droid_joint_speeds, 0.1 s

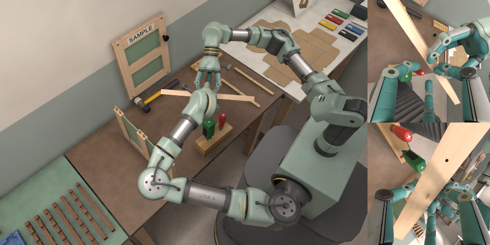R joints 93 34 -79 80 -77 103 79, 488 -67 335, -36 65 -67, -32 59 75, 40, tips 0 -39 147, 16 17 143, -15 17 143. L joints 96 31 -74 120 -119 79 9, 469 -30 357, 32 -59 -74, 36 -65 67, 44, tips 0 30 147, 26 -15 147, -26 -15 147. Torso joints 390. Base. Camera 113 540 1233, 35 -41 -84, -80 -60 -3

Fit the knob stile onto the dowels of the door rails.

[0.00, -0.01, 0.00, -0.01, 0.00, 0.01, -0.01, 0.82, 0.000, 0.000, 0.000, 0.000, 0.000, 0.000, 0.000, 0.000, 0.000, 0.01, -0.12, -0.10, -0.03, -0.18, 0.04, 0.15, 0.69, 0.000, 0.000, 0.000, 0.000, 0.000, 0.000, 0.000, 0.000, 0.000, 0.000, 0.000, 0.000, 0.00]
